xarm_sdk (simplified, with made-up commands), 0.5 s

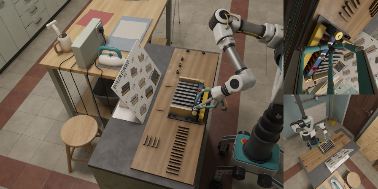R 432 178 93, 60 -1 -80, 80 7 60, 24, tips 0 -17 198, 17 10 199, -17 9 199. Base. Camera 321 1094 1202, 29 -60 -74, -93 -36 -7
arm.set_servo_cartesian([432.3, 178.0, 92.6, 142.9, 2.9, 92.8])
arm.set_gripper_position(119)
arm.move_thumb(0.0, -17.0, 198.3)
arm.move_index(17.1, 9.6, 198.8)
arm.move_middle(-16.8, 9.3, 198.9)
base.move(0.0, 0.0, 0.0)

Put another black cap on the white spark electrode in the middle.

arm.set_servo_cartesian([432.4, 178.0, 109.0, 142.9, 2.9, 92.8])
arm.set_gripper_position(134)
arm.move_thumb(0.0, -19.2, 198.5)
arm.move_index(17.1, 9.6, 199.8)
arm.move_middle(-17.2, 10.5, 199.9)
base.move(0.0, -0.1, 0.0)
